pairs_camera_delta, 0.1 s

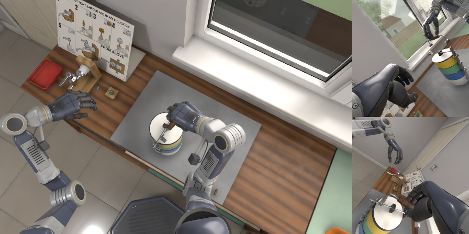R -1 15 883, -25 11 96, -73 -67 -11, 15, tips 15 32 124, 21 62 126, 4 63 125, -13 60 121, -28 59 109. L -310 -22 927, 38 7 92, -75 60 26, 29, tips 15 -25 124, 21 -69 126, 4 -69 125, -12 -70 121, -27 -71 109. Base. Camera 1175, 1 -33 -94

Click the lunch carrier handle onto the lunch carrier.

R: position x=-25 y=-4 z=-1 rotation rx=+0.4 ry=-2.5 rz=-6.8 grip=-15 thumb thumb_x=-1 thumb_y=+17 thumb_z=-6 index index_x=-1 index_y=-10 index_z=-3 middle middle_x=+0 middle_y=-4 middle_z=-2 ring ring_x=+0 ring_y=-3 ring_z=-1 little little_x=+0 little_y=+0 little_z=+0 | L: position x=+0 y=+0 z=+0 grip=+1 thumb thumb_x=+0 thumb_y=+0 thumb_z=+0 middle middle_x=+0 middle_y=+0 middle_z=+0 ring ring_x=+0 ring_y=+0 ring_z=+0 little little_x=+0 little_y=+0 little_z=+0
